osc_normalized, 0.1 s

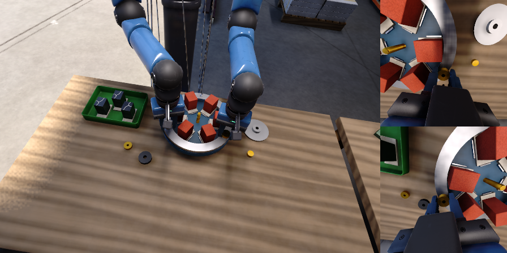R 459 -51 105, 0 -1 -100, -20 98 -1, 28. L 495 148 105, 0 0 -100, 37 93 0, 28. Base. Camera 838 -37 673, -54 9 -83, 4 100 8

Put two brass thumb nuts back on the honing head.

[0.000, 0.000, 0.000, 0.000, 0.000, 0.000, 0.63, 0.000, 0.000, 0.000, 0.000, 0.000, 0.000, 0.61, 0.000, 0.000, 0.000]
